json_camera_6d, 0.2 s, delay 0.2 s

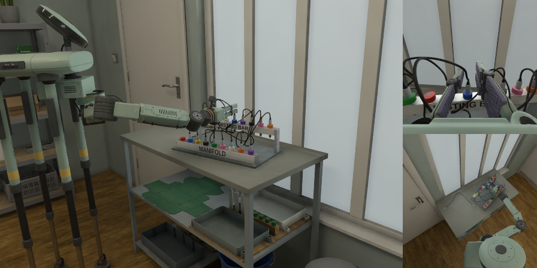R 142 -122 1553, 70 -27 66, 71 17 -69, 24. Base. Camera 1313, -4 -96 -27
{"arm": {"position": [0.142, -0.122, 1.553], "rotation": [-0.076, -0.946, -0.315, 0.708, 0.171, -0.686], "gripper": 0.024}, "base": [0.000, 0.000, 0.000]}

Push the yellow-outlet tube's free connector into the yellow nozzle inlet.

{"arm": {"position": [0.105, -0.117, 1.517], "rotation": [-0.076, -0.946, -0.316, 0.708, 0.172, -0.685], "gripper": 0.024}, "base": [0.000, 0.000, 0.000]}
